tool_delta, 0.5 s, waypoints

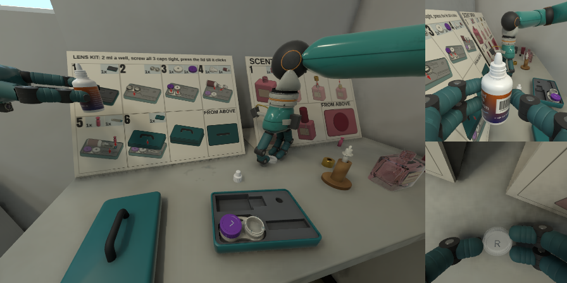R 158 214 329, 0 100 0, 79 0 61, 25, tips 0 -21 129, 12 20 131, -12 21 130. L -224 34 260, 94 18 30, 30 1 -95, 26, tips 0 22 145, 12 -21 146, -12 -21 146. Base. Head -14 26. Camera 218, 0 44 90, 100 0 0

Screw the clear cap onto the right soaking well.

R500500500500500500495t500503499i500495499m500495499 L500500500500500500486t500488496i500509497m500511496 E500499
